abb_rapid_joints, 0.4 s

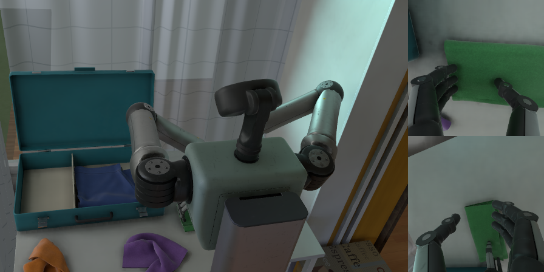R joints 109 38 -125 136 -75 -11 15, 378 -239 164, 10 -19 -98, -98 16 -14, 59, tips 0 -39 145, 23 38 147, 0 38 146, -23 38 147. L joints 88 2 -124 102 -58 -8 -82, 386 -8 27, 0 2 -100, 0 -100 -2, 69, tips 0 44 145, 23 -43 147, 0 -42 146, -23 -42 147. Torso joints 786. Base. Camera -753 440 1320, 75 -29 -59, -27 -95 13
T_ROB_R: MoveAbsJ [108.6,37.6,-124.8,136.3,-75.2,-11.4,14.7], vmax, fine, tool0;
T_ROB_R: g_MoveTo 59.3;
T_ROB_R: Set_thumb [0.0,-39.4,145.0];
T_ROB_R: Set_index [23.0,37.9,146.7];
T_ROB_R: Set_middle [0.0,37.6,146.5];
T_ROB_R: Set_ring [-23.0,37.6,146.7];
T_ROB_L: MoveAbsJ [88.3,1.9,-123.6,101.8,-58.1,-8.2,-81.7], vmax, fine, tool0;
T_ROB_L: g_MoveTo 69.0;
T_ROB_L: Set_thumb [0.0,44.2,145.1];
T_ROB_L: Set_index [23.0,-42.7,146.6];
T_ROB_L: Set_middle [0.0,-42.5,146.3];
T_ROB_L: Set_ring [-23.0,-42.5,146.6];
Set_torso [785.9];
Set_base [0.0,0.0,0.0];

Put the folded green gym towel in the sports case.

T_ROB_R: MoveAbsJ [108.6,37.7,-124.8,136.3,-75.2,-11.3,14.6], vmax, fine, tool0;
T_ROB_R: g_MoveTo 60.2;
T_ROB_R: Set_thumb [0.0,-39.8,145.0];
T_ROB_R: Set_index [23.0,38.2,146.7];
T_ROB_R: Set_middle [0.0,38.5,146.5];
T_ROB_R: Set_ring [-23.0,38.4,146.8];
T_ROB_L: MoveAbsJ [87.8,1.7,-123.8,101.3,-57.9,-8.5,-81.9], vmax, fine, tool0;
T_ROB_L: g_MoveTo 61.9;
T_ROB_L: Set_thumb [0.0,36.2,144.5];
T_ROB_L: Set_index [23.0,-39.0,146.5];
T_ROB_L: Set_middle [0.0,-38.7,146.8];
T_ROB_L: Set_ring [-23.0,-38.8,146.5];
Set_base [0.1,0.0,0.0];
